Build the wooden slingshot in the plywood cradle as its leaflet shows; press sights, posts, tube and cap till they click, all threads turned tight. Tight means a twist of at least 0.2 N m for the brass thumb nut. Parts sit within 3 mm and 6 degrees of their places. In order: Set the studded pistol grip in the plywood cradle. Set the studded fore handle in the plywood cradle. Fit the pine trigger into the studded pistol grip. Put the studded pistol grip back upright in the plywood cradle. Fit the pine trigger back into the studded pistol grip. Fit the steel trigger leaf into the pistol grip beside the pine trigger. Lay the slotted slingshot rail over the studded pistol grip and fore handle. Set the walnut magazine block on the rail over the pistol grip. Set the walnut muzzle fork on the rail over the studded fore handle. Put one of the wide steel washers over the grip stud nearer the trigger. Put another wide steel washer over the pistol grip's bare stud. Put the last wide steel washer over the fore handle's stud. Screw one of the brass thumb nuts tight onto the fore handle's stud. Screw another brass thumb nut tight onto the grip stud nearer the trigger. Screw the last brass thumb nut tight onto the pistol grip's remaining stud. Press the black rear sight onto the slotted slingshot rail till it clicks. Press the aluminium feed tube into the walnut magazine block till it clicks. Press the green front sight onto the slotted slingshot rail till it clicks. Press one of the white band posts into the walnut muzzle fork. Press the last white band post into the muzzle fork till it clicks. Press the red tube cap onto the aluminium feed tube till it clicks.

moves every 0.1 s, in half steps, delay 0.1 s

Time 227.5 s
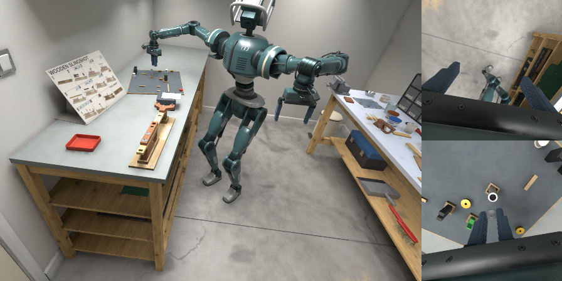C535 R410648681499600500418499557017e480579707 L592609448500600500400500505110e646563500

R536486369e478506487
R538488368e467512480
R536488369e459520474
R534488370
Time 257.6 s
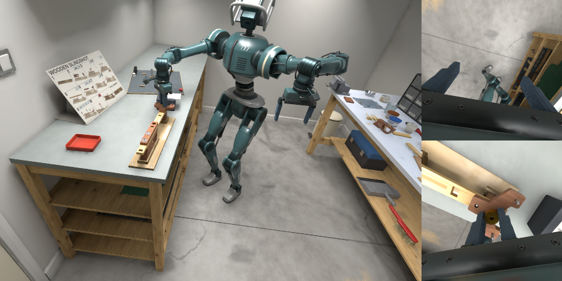C535 R451647526500600500459500591023e455602600 L592609448500600500400500505110e646563500

R500500500502614499500
R500500500502616499500
R500500500502616499500e509518495
R498500501500614500500
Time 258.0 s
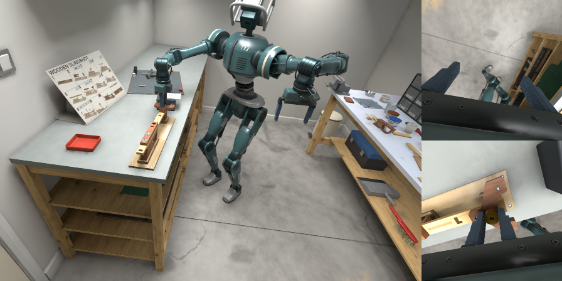C535 R451647526500600500541500591023e456604600 L592609448500600500400500505110e646563500

R498500501500612500500
R500500500502606499500
R500500500502592499500
R500500500500556500500
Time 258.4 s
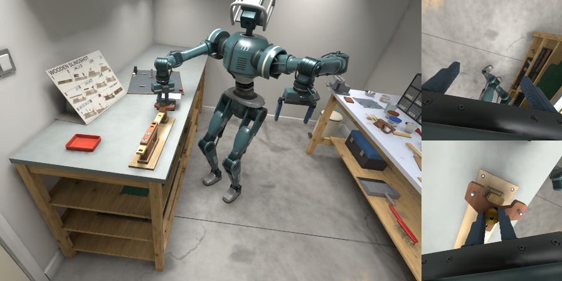C535 R451647526500600500593500536023e457607599 L592609448500600500400500505110e646563500

hold
R500500500500504500500
hold
hold
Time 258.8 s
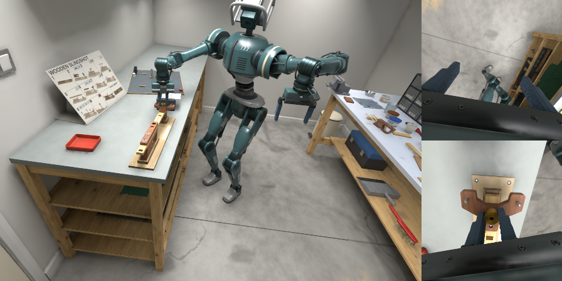C535 R451647526500600500598500519023e457608599 L592609448500600500400500505110e646563500

R500500500501454502512
R500500500501408502500
R500500500500388500500
R500500500500388500500
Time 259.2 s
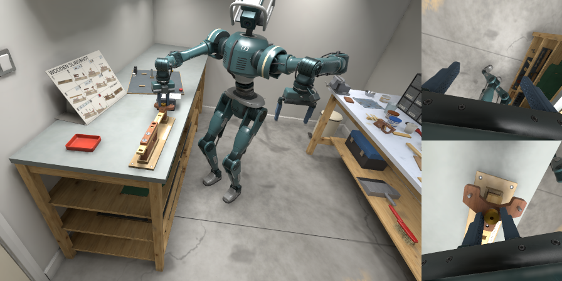C535 R451647526500600500581500558035e456605599 L592609448500600500400500505110e646563500

R500498500498388501500
R500500500498386501500
R500500500500386500500
R500500500500388500500
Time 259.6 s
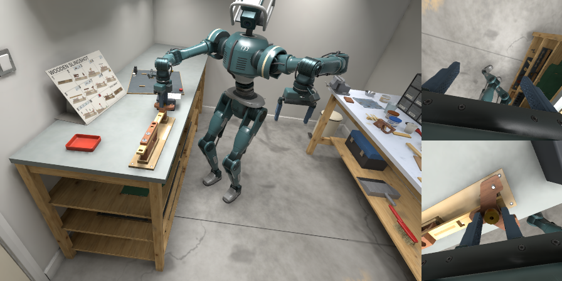C535 R451647526500600500512500599035e455602600 L592609448500600500400500505110e646563500

R500500500500388500500
R498500501498388501500
R500500500498388501500
R500500500498386501500
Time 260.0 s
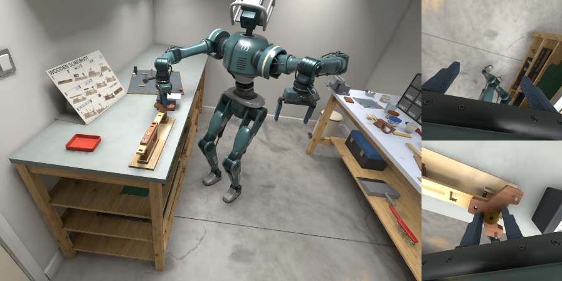C535 R451647526500600500436500577035e454600601 L592609448500600500400500505110e646563500

R502500499500386500500
R500498500501388502500
R500500500500388500500
R500500500498388501500
